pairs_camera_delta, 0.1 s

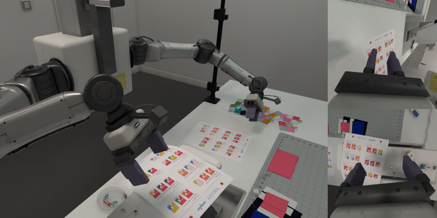R -30 112 506, 51 83 24, -36 46 -81, 94. L 420 40 1136, -29 91 -31, -60 -42 -68, 29. Base. Camera 1456, 0 -87 -49

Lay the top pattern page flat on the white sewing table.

R: position x=+0 y=+0 z=+0 | L: position x=-12 y=-27 z=-29 rotation rx=-0.1 ry=+0.0 rz=+0.1 | base forward=+0 left=+0 turn_left=+0.0
